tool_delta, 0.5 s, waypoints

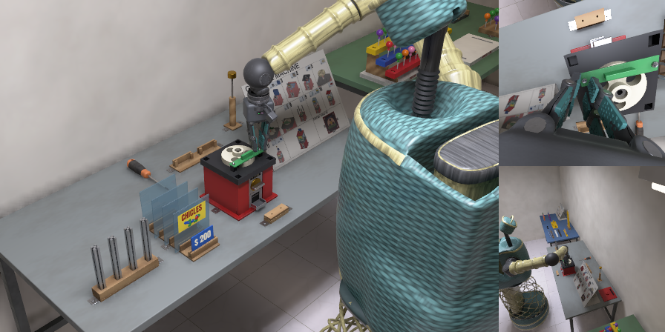R 23 1007 1649, 0 100 3, -97 0 -26, 16. Base. Camera 1191, 0 55 83, 100 0 0

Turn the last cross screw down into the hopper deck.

R504510502497500410484 B500500500
